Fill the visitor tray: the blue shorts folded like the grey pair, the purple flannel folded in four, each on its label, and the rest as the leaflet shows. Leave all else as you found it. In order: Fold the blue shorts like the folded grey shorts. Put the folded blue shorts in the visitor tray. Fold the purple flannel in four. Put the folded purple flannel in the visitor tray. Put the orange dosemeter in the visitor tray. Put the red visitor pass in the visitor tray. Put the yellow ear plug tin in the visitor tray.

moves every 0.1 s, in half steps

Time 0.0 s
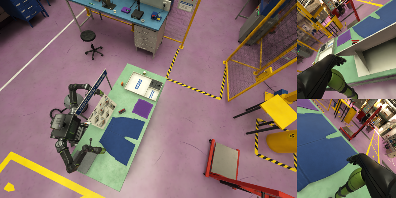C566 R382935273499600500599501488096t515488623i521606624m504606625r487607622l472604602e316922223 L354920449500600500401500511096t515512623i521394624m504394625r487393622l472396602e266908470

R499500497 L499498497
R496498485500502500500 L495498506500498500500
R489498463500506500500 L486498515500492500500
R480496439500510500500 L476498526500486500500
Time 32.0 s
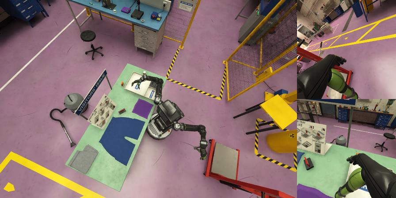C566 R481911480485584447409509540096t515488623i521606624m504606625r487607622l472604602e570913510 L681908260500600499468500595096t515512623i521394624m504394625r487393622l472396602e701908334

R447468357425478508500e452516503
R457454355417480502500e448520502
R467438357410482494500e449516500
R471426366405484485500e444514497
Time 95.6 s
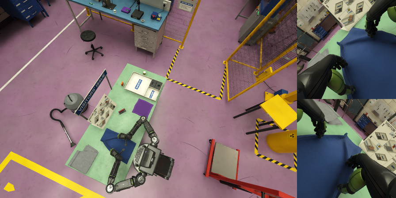C566 R442966311498600500402498519068t515506624i521588626m504588625r487588622l473590609e514929366 L423965267498600501582503443068t515495624i521412626m504412626r488411622l472410609e432896179

R502532496 L504532502
R501522498 L504522502500502500500
R501510498 L502510501
R503504499
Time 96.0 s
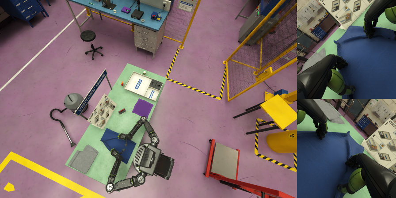C566 R442971310497600501402497517067t516506624i521588626m504588625r487588622l473590609e515932366 L423971267498600502581503441068t515495624i521412626m504412626r488411622l472410609e431899180

Rt498499500
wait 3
Rt497499500 L502498501
Rm501500500
L502498501
hold
Rt498498500
hold
R502502501 L502500501
R502504501r500497500l500497500 L502506501
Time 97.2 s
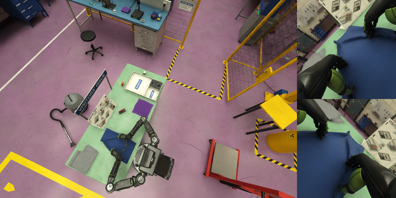C566 R442971310497600501402497517069t515504625i521588626m505588625r487588622l473590609e515932366 L423971268498600502581503442068t515495624i521412626m504412626r488411622l472410609e431899181

R502506501t500506500i500498500m499498500r500495500l500495500 L503510499
R502506501t500512500i500495500m499497500 L501510498
R500506500t501517499i500492500m500496500 L501512498
R500506500t500513499m500496500r500497500l500498500
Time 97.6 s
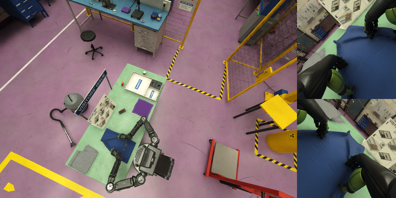C566 R442972310497600501402497517059t515511625i521584626m504586625r487584622l473585609e515933366 L423972268498600502581503442069t514496624i521412626m504412626r488411622l472410609e431900181

R500508500t500508499i500495499m500495499r500495500l500495500 Lt501498501
Ri500496500m500494500r500493500l500493500
R498508499t500502500i500498500m500495500r500493500l500494500
Rm500496500l500496500 Lt502498500m500500499
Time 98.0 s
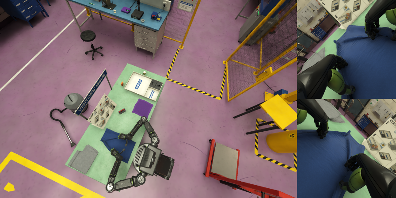C566 R442972310497600501402497517049t515516624i521578625m504581625r487577622l473578609e515933366 L423972268498600502581503442068t514495625i521412626m504412625r488411622l472410609e431900181

Rt500502500m500497500r500497500l500497500 Lt501497500i500501500m500501500r500506500l500505500
Rt500502500r500498500 Lt501492500i500503500m500502500
Rt500501500 Lt501488500i500506500m500504500l500504500
Rm500498500l500499500 Lt501490500i500504500r500502500
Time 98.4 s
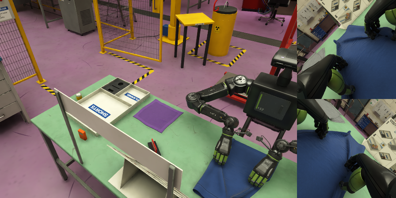C539 R602760436499600498455497411049t515515624i521578625m504579625r487574622l473576609e570721521 L637760406498600499580502561065t514494624i521414626m504413625r488417622l472415609e722688387

Rr500499500 Lt501493500i500503500r500502500l500502500
Li500502500m500503500r500504500l500504500
Rt501505500i500498500m500497500 L502512500500500500500t501491500i500505500m500504500
R500508500500500498500t501517498i500492499m500494499 Lt502478498i500511499m500507499
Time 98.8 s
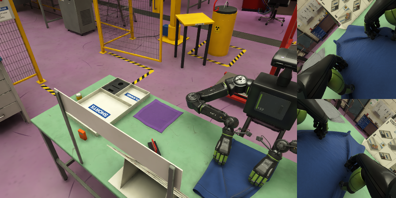C539 R602760436499600498455498411047t515515624i521577625m504578625r487573622l473575609e570721521 L637760406498600499580502561059t514490624i521417626m504417625r488421622l472419609e722688387

R500510500502500498500t503531493i500485497m500490498r500499500l500499500 L502510500500500498500t503465494i500518498m500510499l500501500
Rt504538488i500481495m500488497r500498500l500498500 Lt504461489i499521496m500512498r500504500l500504500
Rt503530489i500483496m500487497r500495500l500495500 L502510498t503470489i499520496m500514498r500509500l500509500
R502504502i500487497m500488498r500494500l500493500 L504508501t502482493i499517496m500513498r500511500l500511500
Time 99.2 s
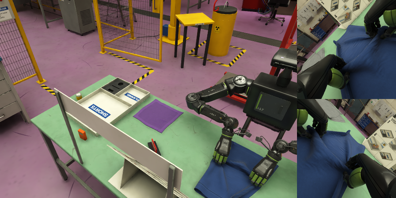C539 R602761435499600499455498411007t517544618i521563623m504569623r488569622l472572609e570721521 L636760405498600499580502560006t517454616i521434623m504432623r488427622l472425609e722688387

Rt501514495i499487497m500489499r500494500l500493500 Li500516496m500511499r500510500l500510500
Rt501515493i499486496m501489498r500494500l500494500 L506506503502500498500t501488495i500516496m500509499r500508500l500507500
Rt502517492i499484495m501488497r500494500l500495500 Lt501486494i500517495m500509498r500506500l500506500
Rt502518492m501488497r500495500l500496500 Lt501485493i499518495m500509498r500505500l500505500
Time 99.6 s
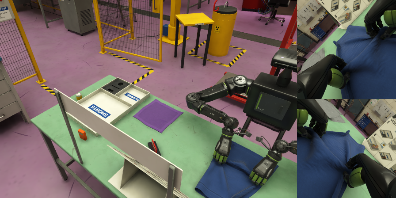C539 R602761435499600498455498411005t517544619i521562624m504565625r488562622l472564609e570721521 L636760405498600499580502560004t518455618i521436624m504436624r488437622l472435609e722688387

Rt502519491i500483494r500496500l500497500 Lt501484493m501509498r500504500l500504500
Rt502520490m500488496r500497500l500497500 Lt501483492i499519494m501509498l500503500
Rt502520490i499482494m500487496r500497500 Lt501481491i500520493m501510497r500503499l500503500
Rl500498500 Lm500510497r500503499
Rt502521489i499481493r500497499l500498500 Lm500511496l500502500
Rt502522489m500487496r500497499l500498500 L506510503t501480490i498521493r500503500
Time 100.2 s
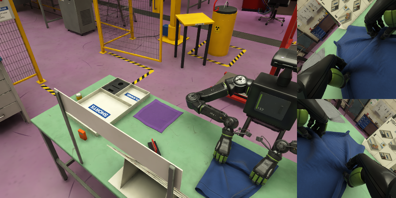C539 R602761435499600498455498411003t517544620i521561625m504563625r488558622l472559609e570721521 L637760405498600499580502560003t518455619i522436625m504438625r487441621l472440609e722688387

Ri499481492m500487495 Ll500501500
Rl500499500 Ll500501500
Rt502523488i498480492m500487495r500498500l500499500 Lt501478489i499522492m501511496r500502500l500502500
Rr500498500
Lr500502500
R501502504 L506506503m500512495r500502499
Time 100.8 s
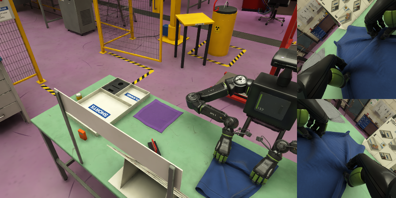C539 R602761435499600498455498411003t516545620i519562625m503562625r487557622l472558609e570721521 L637760405498600499580503560003t519455620i522437626m504439625r487443622l472443609e723688387

R501494504t503523488i501479492r500498500l500499500 L506498503i498523491
R499482504m501488495 L506486503r500502499l501501500
R499470504t503524487 L506474501t501477488
R501462504i499478492m501488495r500498499l501499500 L506464501m501512495r500502500
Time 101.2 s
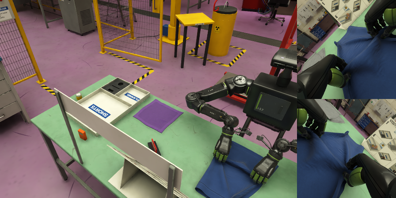C539 R602758436499600499455499411002t517544621i521561625m503560625r487556622l472557609e570719521 L637757405499600500580501560002t519456620i524437626m504440625r487444622l473443609e724686387

R502462502 L506462501
R500462502t503525487m501488495r500498499l500499500 L504464501
R500462502i501478491m501488495l500499500 L502464498t500476487i496523491l500501500
R500464502t503526486r500498500l500499500 L502464498e507474505
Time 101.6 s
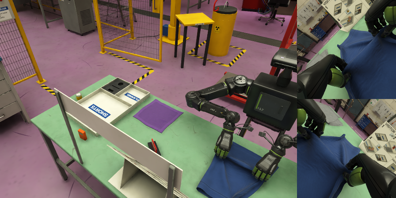C539 R602750436499600499455499411001t516544621i518561626m503560626r487554622l472556609e569716520 L638750405499600500580501560002t519456620i523437626m504440625r487445622l473444609e725683388

R500464502i501477491m502487495l500498500 L502462498i497524491r501502500
R500462502 L504464501500498498500
R500464502m501487494r501498500 L504464499m501512495
R497464504t503527486 L502462498t501475487l500501500
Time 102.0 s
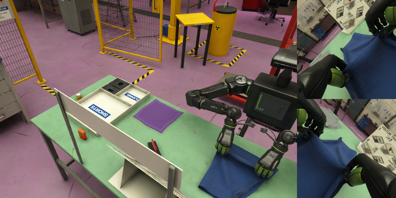C539 R602742436500600499455499411000t516544621i516561626m504559626r487553622l472554609e569712519 L638742405499600500580500561002t519456620i520437626m504441625r488446622l473445609e727678389

R497464504500502500500 L502464498i499524490
R497464504i504477491m501487494r500498499e499476494 L502464498498498500500i499525490
R500468502t503527485i504476490l500499500 L503468496r500502499
R498472502 L503472496
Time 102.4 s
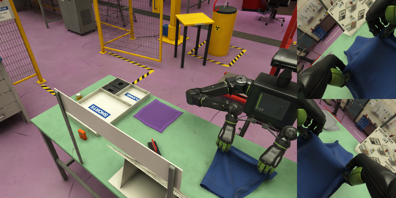C539 R602735436500600499454499411000t518545622i519561626m503558626r487552622l472554609e568708518 L638735405500600500579500561000t519455621i515438626m504442625r488447622l473446609e728674390

R500478502 L502478498t501474486m500511495
R500486502 L502486500
Rr500499500 Ll500501500
R500496502 Lm501511495
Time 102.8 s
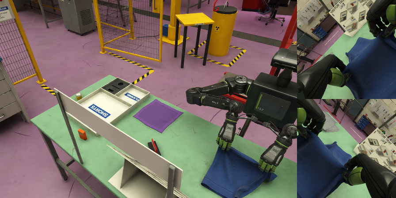C539 R601733436500600499454499411000t520544622i523561626m503558626r487551622l472553609e568707517 L638733405500600500579500561000t519455621i515437626m503443625r488448622l473446609e728673390

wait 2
Lr500501500
Rt500528484
R502490502 L502488500
R502476502500502502500m501487494 L502476500500498502500
R500460502498502502500 L500460500
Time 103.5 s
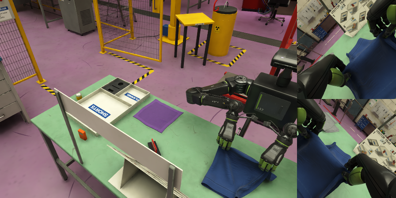C539 R601730436499600499454498411000t520544622i523561626m503558626r487551622l472553609e568706516 L638730405499600500579501562000t519455621i515437626m503443625r488448622l473447609e729672391

R500450500 L500450500498498502500e505474509
R500444500498500502500 L498444500498500502500e506470511
R500442500 L498442500498500502500
R500442498498502502500 L498442500498500502500
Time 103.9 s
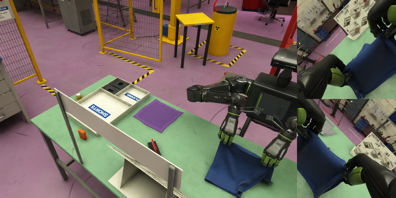C539 R601720436498600497453497412000t520544622i523561626m503557626r487551622l472553609e568700514 L637719405498600499579503562000t519455621i515437626m503443625r488448622l473447609e730667393

R498442498 L498442500497498504500
R500442498498500502500 L498442498497498504500
R500442498498500502500 L496442497
R500442498495500503500 L496442497497500504500
